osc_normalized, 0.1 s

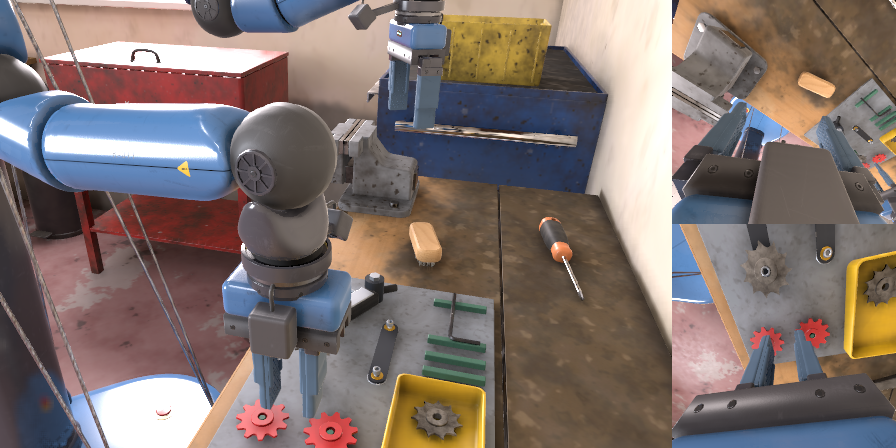R 444 -378 852, 0 0 -100, 98 -22 0, 29. L 575 47 1002, 0 0 -100, 29 -96 0, 94. Base. Camera 491 -739 1202, -3 89 -45, 100 4 2

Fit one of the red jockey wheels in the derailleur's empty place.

[-0.053, -0.002, -0.004, 0.000, 0.000, 0.000, 0.39, 0.000, 0.000, 0.000, 0.000, 0.000, 0.000, -1.00, 0.000, 0.000, 0.000]
